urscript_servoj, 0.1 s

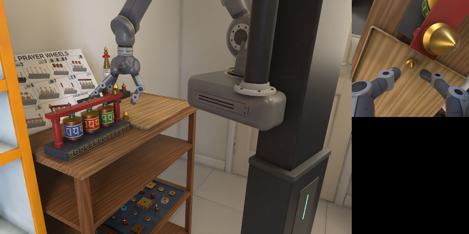R joints -1 30 18 116 -24 39 -28, 526 144 99, 3 3 -100, 69 72 4, 36, tips 0 -31 176, 30 125 157, 0 28 178, -30 125 157. Torso joints 833. Base. Camera -381 669 396, 71 -62 -34, -65 -76 2
servoj([-0.0258, 0.5272, 0.3064, 2.0330, -0.4120, 0.6729, -0.4957])
rq_move(195)
set_thumb([0.000, -0.031, 0.176])
set_index([0.030, 0.125, 0.157])
set_middle([0.000, 0.028, 0.178])
set_ring([-0.030, 0.125, 0.157])
set_torso([0.833])
set_base([0.000, 0.000, 0.0000])

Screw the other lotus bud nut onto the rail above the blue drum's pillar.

servoj([0.0093, 0.5799, 0.3371, 2.0122, -0.4504, 0.6405, -0.6271])
rq_move(196)
set_ring([-0.030, 0.126, 0.156])
